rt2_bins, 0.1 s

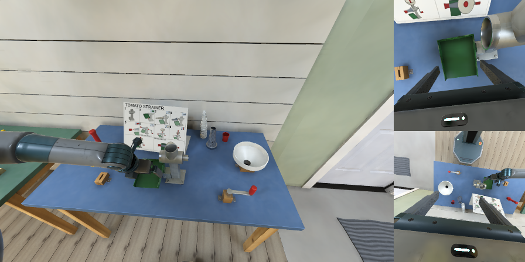R 516 -86 731, 0 0 -100, 0 100 0, 128. L 491 280 106, 35 0 -94, 1 -100 0, 128. Base. Camera 140 9 689, 76 7 -64, 9 -100 0

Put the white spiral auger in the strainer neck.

0 128 128 128 128 128 128 0 143 136 133 128 128 128 0 128 128 128
